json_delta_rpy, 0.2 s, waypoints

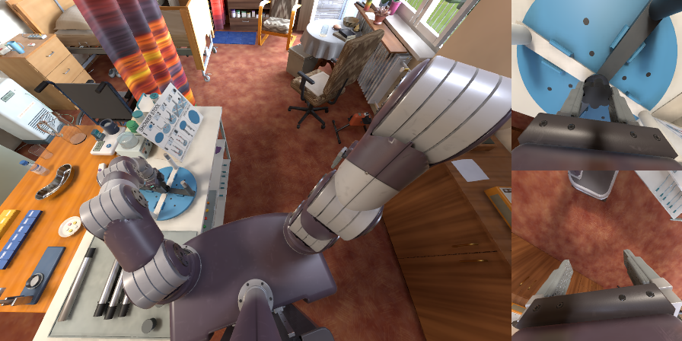R 204 -418 395, -1 0 -100, 85 53 -1, 94. L 515 363 81, 0 0 -100, 100 3 0, 46. Base. Camera 6 -18 927, 48 -14 -87, -27 -96 0

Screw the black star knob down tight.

{"right": {"position": {"x": 0.2, "y": -0.2, "z": 0.0}}, "left": {"position": {"x": 0.8, "y": -0.1, "z": 0.2}, "rotation": {"roll": 0.2, "pitch": -0.4, "yaw": -26.8}, "grip": 0.38}}
